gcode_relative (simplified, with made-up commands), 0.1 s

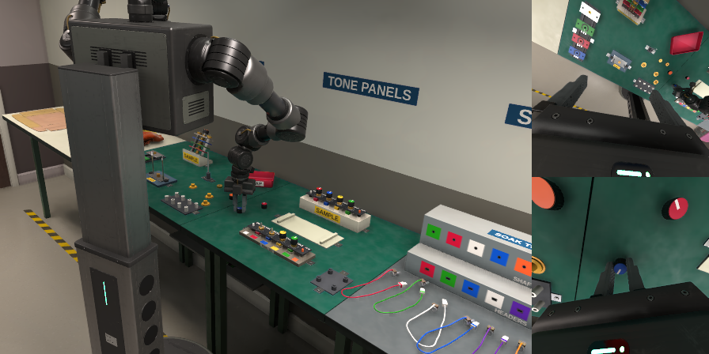R 412 -96 17, 0 0 -100, 27 -96 0, 22. L 564 386 521, 0 0 -100, 0 -100 0, 110. Base. Camera -901 -885 778, 82 43 -38, 47 -88 3

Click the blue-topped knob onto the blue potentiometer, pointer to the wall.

T1 G91 G1 X-1.3 Y-0.5 Z5.0 A0.0 B0.0 C0.0 S0.0
